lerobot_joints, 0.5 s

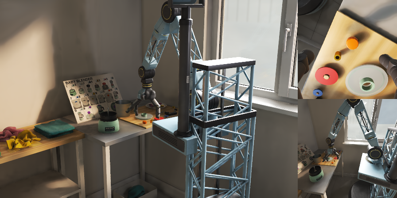R joints -4 23 -1 127 0 31 -35, 565 33 76, 0 0 -100, 78 63 0, 121, tips 0 -74 176, 30 125 157, 0 71 178, -30 124 157. Torso joints 441. Base. Camera -1301 1128 776, 83 -49 -27, -51 -86 0
{"j1.pos": -4.3, "j2.pos": 22.5, "j3.pos": -0.6, "j4.pos": 126.5, "j5.pos": 0.5, "j6.pos": 30.9, "j7.pos": -35.5, "grip.pos": 80, "thumb_x.pos": 0.0, "thumb_y.pos": -73.7, "thumb_z.pos": 176.2, "index_x.pos": 30.3, "index_y.pos": 124.5, "index_z.pos": 156.9, "middle_x.pos": 0.0, "middle_y.pos": 70.7, "middle_z.pos": 178.3, "ring_x.pos": -30.3, "ring_y.pos": 124.5, "ring_z.pos": 156.9, "t1.pos": 441.0, "forward.pos": 0.0, "left.pos": 0.0, "turn_left.pos": 0.0}

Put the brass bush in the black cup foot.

{"j1.pos": -0.6, "j2.pos": 23.3, "j3.pos": -0.1, "j4.pos": 127.4, "j5.pos": 0.1, "j6.pos": 29.3, "j7.pos": -40.7, "grip.pos": 58, "thumb_x.pos": 0.0, "thumb_y.pos": -59.9, "thumb_z.pos": 176.2, "index_x.pos": 30.3, "index_y.pos": 123.8, "index_z.pos": 157.7, "middle_x.pos": 0.0, "middle_y.pos": 49.5, "middle_z.pos": 178.3, "ring_x.pos": -30.3, "ring_y.pos": 123.8, "ring_z.pos": 157.7, "t1.pos": 441.0, "forward.pos": 0.0, "left.pos": 0.0, "turn_left.pos": 0.0}
